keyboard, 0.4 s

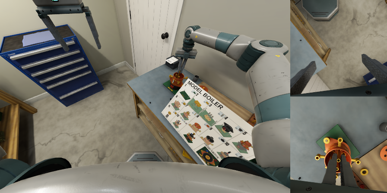R 272 492 610, -2 100 -10, 98 0 -20, 10. L -278 215 435, 0 100 0, -99 0 -16, 128. Base. Camera 657, 0 81 59, 100 0 0

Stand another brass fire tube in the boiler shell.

R> f12 x2
